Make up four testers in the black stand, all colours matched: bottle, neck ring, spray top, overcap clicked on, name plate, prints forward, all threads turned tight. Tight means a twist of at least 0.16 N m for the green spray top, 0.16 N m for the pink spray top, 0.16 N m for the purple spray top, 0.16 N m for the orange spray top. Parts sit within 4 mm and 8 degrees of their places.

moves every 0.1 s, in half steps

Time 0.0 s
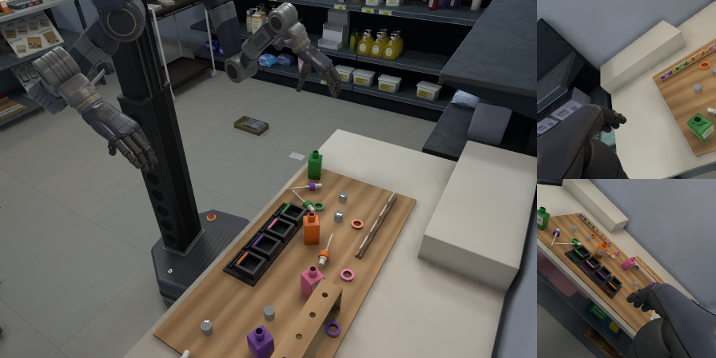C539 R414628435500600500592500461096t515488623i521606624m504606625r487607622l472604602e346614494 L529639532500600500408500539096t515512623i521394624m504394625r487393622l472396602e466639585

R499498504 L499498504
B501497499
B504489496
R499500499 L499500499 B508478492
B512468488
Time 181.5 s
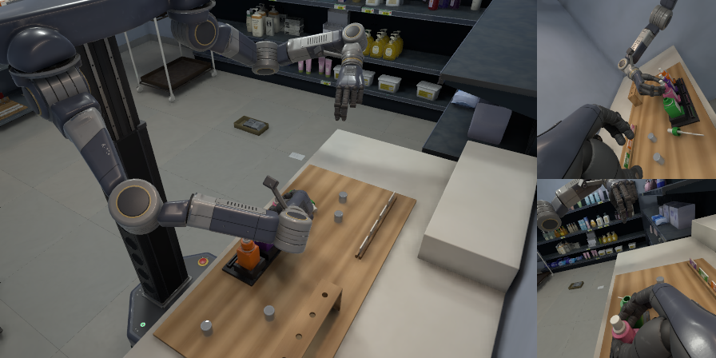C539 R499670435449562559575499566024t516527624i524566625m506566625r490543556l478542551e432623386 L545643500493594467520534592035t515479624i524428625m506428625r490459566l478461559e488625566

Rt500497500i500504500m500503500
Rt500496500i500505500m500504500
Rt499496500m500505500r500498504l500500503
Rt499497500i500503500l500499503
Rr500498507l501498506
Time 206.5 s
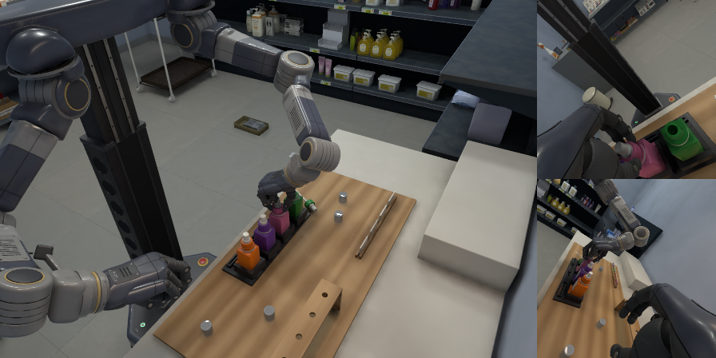C539 R450643352527594521574466558035t515522624i524572625m506572625r490540566l478540559e363622372 L498671436500600500584500446018t518470624i524436625m505436625r490457556l478458551e509605491

L500498506500536497500t496482494i498509497
L501500504499514499500
L501500504500504500500
Lt493482494i499510497
hold
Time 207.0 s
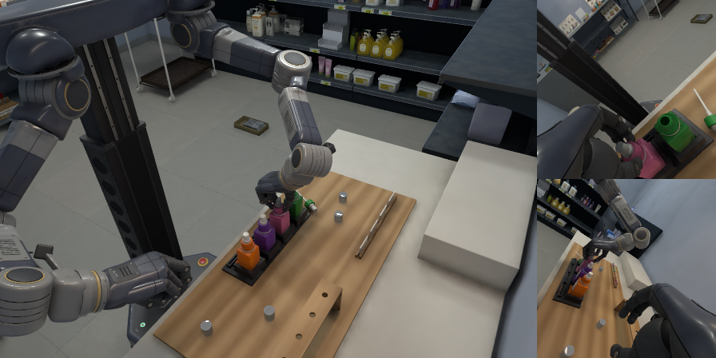C539 R450642352527594521574466558035t515522624i524572625m506572625r490540566l478540559e363622372 L498671436500600501574500433018t520470624i524436625m505437625r490457556l478458551e508604488

Lt495485496i499508498m501506498
Lt497494498i499503499m500502499
L499498504t500501500i500499500m500499500
Lt500502500i500498500m500498500
Lt499503500i500497500m500497500
hold
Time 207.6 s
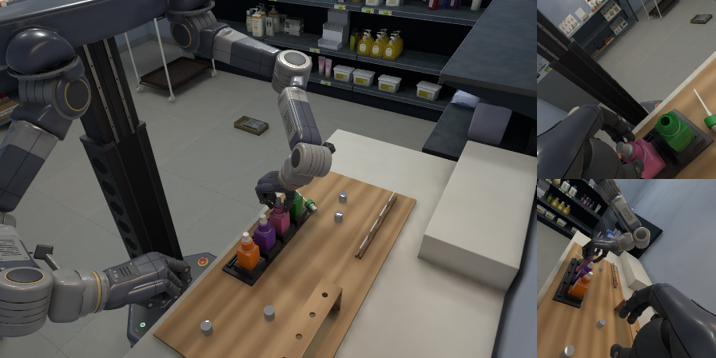C539 R450642352527594521574466558035t515522624i524572625m506572625r490540566l478540559e363622372 L498671436501600501574500433024t520473624i524433625m505435625r490457556l478458551e508604488

Lm500498500
Lm500499500
L500500503500498500500t500502500i500497500m500496500
L500500503500480500500t498503500r500500503l500500503
L499498504500460500500t497503500m501496500r500502506l500501504
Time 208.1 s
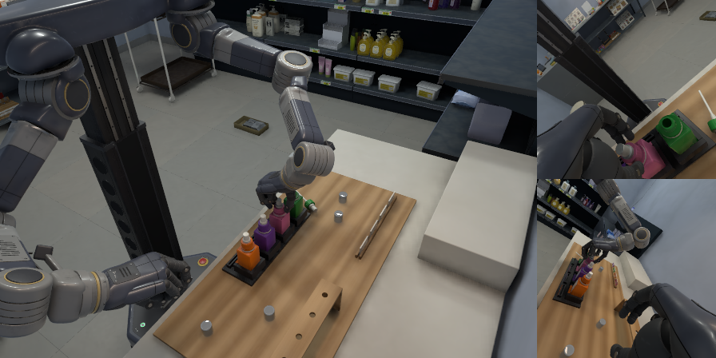C539 R450642352527594521574466558035t515522624i524572625m506572625r490540566l478540559e363622372 L498671436501600501578500437030t519475624i524430625m505431625r490457557l478458552e508605489

L500500506499434499500t496502501r500501504l501502506e518516552
L500500506497412500500r500502506l500501503
L499498504499404501500e521526589
L499500504500402500500t499500500r500502503l500500502
L497500503500400500500r500500502e506528598
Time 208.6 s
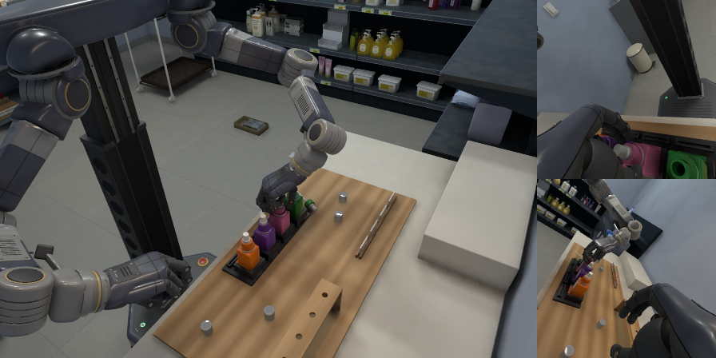C539 R450642352527594521574466558035t515522624i524572625m506572625r490540566l478540559e363622372 L498671437501600502599499512033t515477625i524429625m506429625r490460565l478460557e513611510

L497498503497400500500
L497498503497402500500e492522595
L497500503500402500500l501501501
L499500501500404500500
L497498503497410500500t500498500i500502500m500501501e480522556
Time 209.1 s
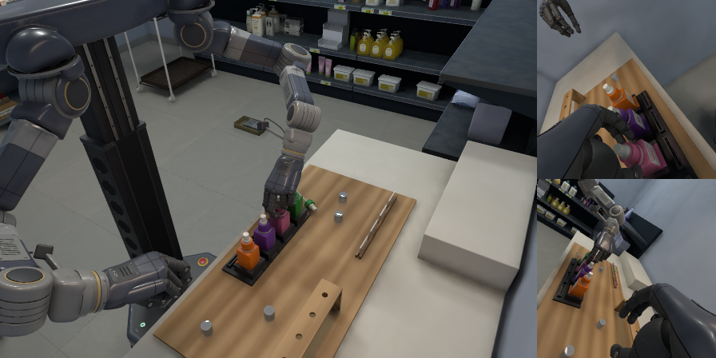C539 R450642352527594521574466558035t515522624i524572625m506572625r490540566l478540559e363622372 L498671436500600501541499591033t515477625i524429625m506429625r490460566l479461559e510616534

L499498501497424500500t500496499m500501500e477530537
L499498501500440500500t500498500i500501500
L499498501500462500500t500495500i500505500m500508500
Li500505500m500510500
Lt500496500i500505500m500505500
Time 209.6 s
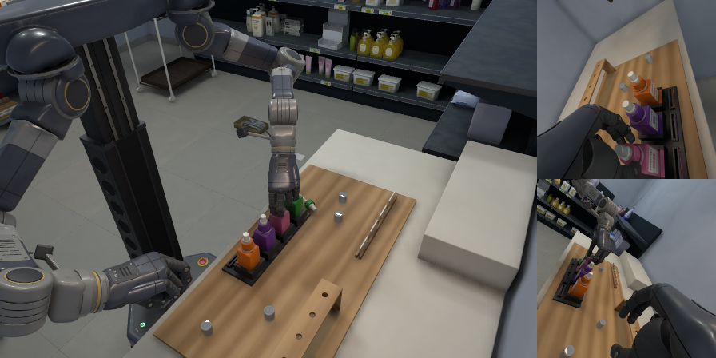C539 R450642352527594521574466558035t515522624i524572625m506572625r490540566l478540559e364622372 L497671436500600500504500600023t515473625i524435625m506435626r490460566l479461559e506622540

Lt500500499i500505500m500499500
Lt500491498i499504499m500505498
Lt502479494i499508497m500512496r500500497l500500498
Lt502473491i498511496m499516494
Lt502478493i499509497m499513495r500500497l501500497
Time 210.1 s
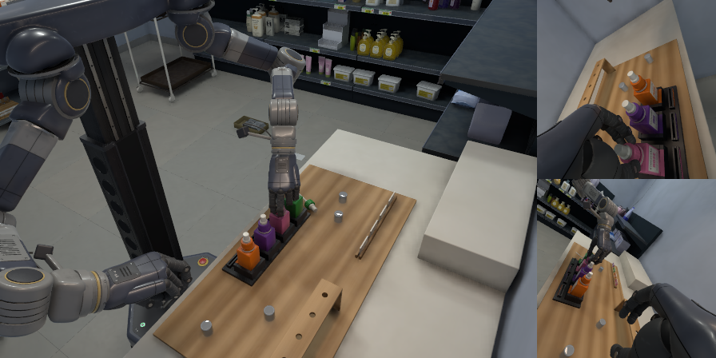C539 R450642352527594521574466558035t515522624i524572625m506572625r490540566l478540559e363622372 L497671436500600500505500600019t515471624i523438625m506436626r490460563l479461558e506622540

L500500503500514500500r500500497
L500500503500536500500r500500497l501499498
L500500503500558500500t501479493r500500497l500500498
L500500503501576501500t499477492i498510497m500513495r500500497l500500498
L499500504500578500500t497475491i498512496m500513495l500500498
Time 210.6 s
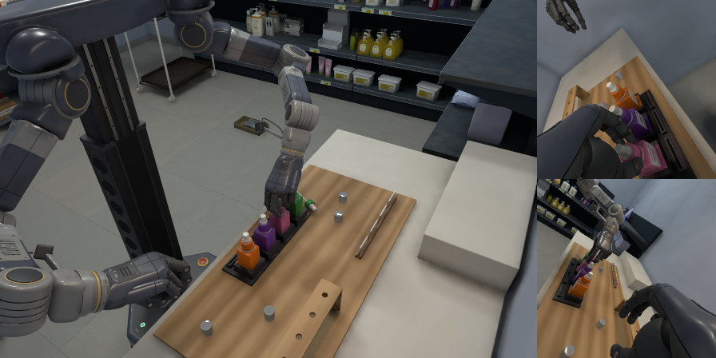C539 R450642352527594521574466558035t515522624i524572625m506572625r490540566l478540559e363622372 L498671436500600501550499586016t521469624i524438625m505437625r490460559l479461554e509618535

L499500504499566501500t496473490i498513496m500515494r500499497l500499498
L497498503500546500500t492475490i498513495m501513494l500499498
L497498503500524500500t490476490
Lt488478491i498512496m501511495r499499499l500499499
Lt486479491i499511496l500499499
Lt486479492r500499499
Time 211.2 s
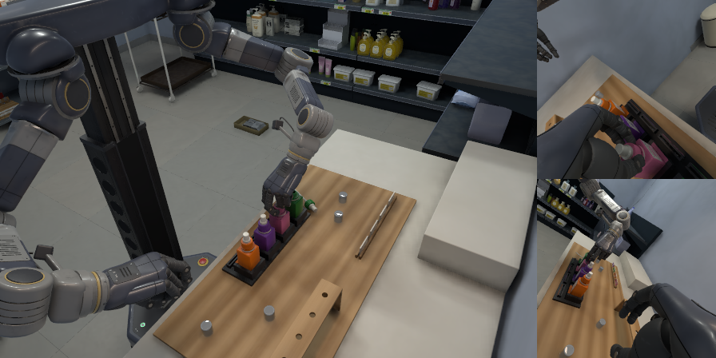C539 R450642352527594521574466558035t515522624i524572625m506572625r490540566l478540559e363622372 L498671436499600500572500569015t524469624i523438625m505438625r490458557l478459551e511617528

Lt494489497i499506498m501506498
Lt500499500i499500500m500501500r500501500l500501500
Lt500501500i499498500m500499500r500501501
Lt500502500i500497500m500497500
Lt499503500i500496500m500496500
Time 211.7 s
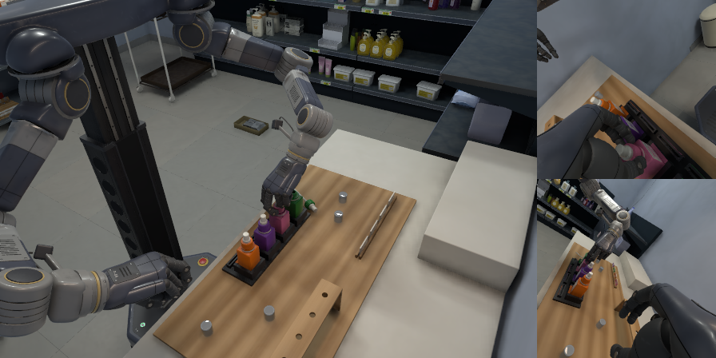C539 R450642352527594521574466558035t515522624i524572625m506572625r490540566l478540559e363622372 L497671436499600501573500569020t525471624i523435625m505436625r490459557l478459551e511617528

Lt497507500i500493500m500492500r500500502l501500501
Lt494507500i501494500m501491500r500500504
Lt493505500m501494500r500501503l501501505
Lt494502500i501498500m501498500r500501506l500501504
Lt496501500
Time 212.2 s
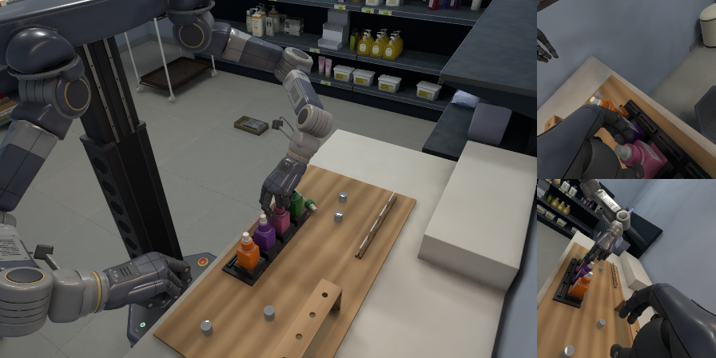C539 R450642352527594521574466558035t515522624i524572625m506572625r490540566l478540559e363622372 L497671436499600501573500569035t518478624i524429625m506427625r490460561l479460555e511617528

L500486503r500499503l500500502
L499458504r500500502e510478501
L504436513499502501500t499500500l500500502e513468510
L515430530494504506500r500500501e508476526
L531450551491508511500t499496500i500506500m500505500l500500502e497496542
